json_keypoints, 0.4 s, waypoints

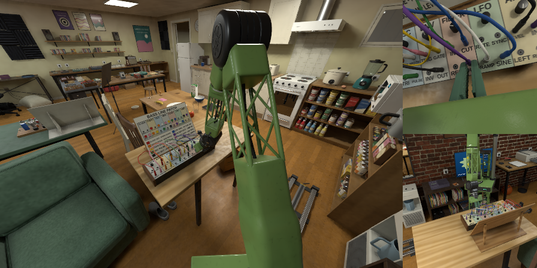R 734 203 865, 44 37 -82, 65 -76 0, 9. Base. Head -2 35. Camera 28 192 1493, 82 -3 -57, -3 -100 0
{"arm": {"points": [681.4, 157.7, 963.0, 725.0, 213.6, 865.1, 743.7, 191.6, 865.1]}, "base": [0.0, 0.0, 0.000], "head": [-0.033, 0.606]}

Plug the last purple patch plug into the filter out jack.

{"arm": {"points": [681.9, 158.2, 963.5, 720.1, 219.3, 865.1, 748.5, 185.8, 865.1]}, "base": [0.1, -0.1, 0.000], "head": [-0.035, 0.606]}
